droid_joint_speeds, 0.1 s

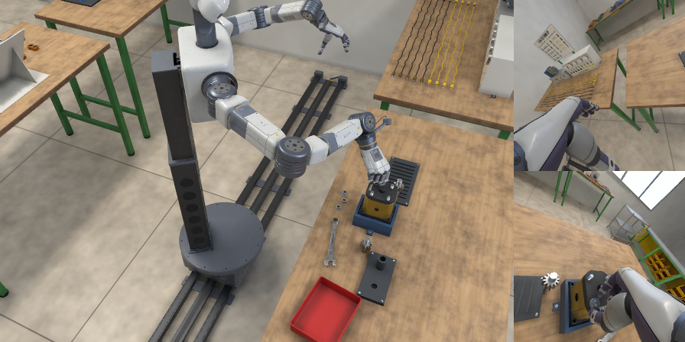R joints 87 63 -96 97 52 -91 107, 567 -450 180, 1 1 -100, 34 -94 0, 11, tips 15 28 124, 15 65 125, 7 44 66, -10 42 59, -21 41 54. L joints 69 44 -52 108 52 -93 49, 590 205 297, 0 0 -100, -100 0 0, 96, tips 15 12 123, 21 -106 124, 4 -106 125, -13 -107 122, -28 -104 102. Torso joints 816. Base. Camera 9 -1438 1372, 9 68 -73, 99 -17 -3

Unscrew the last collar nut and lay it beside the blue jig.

[-0.18, -0.50, 0.26, -0.85, 0.51, -0.83, 1.19, 0.94, -0.001, 0.020, 0.000, 0.001, -0.019, 0.000, 0.000, 0.000, 0.039, 0.000, -0.010, 0.035, -0.002, -0.010, 0.030, -0.01, 0.00, 0.00, 0.01, -0.01, 0.01, 0.01, 0.00, 0.000, 0.000, 0.000, 0.000, 0.000, 0.000, 0.000, 0.000, 0.000, 0.000, 0.000, 0.000, 0.000, 0.000, 0.000, 0.008, 0.000, 0.000, 0.00]
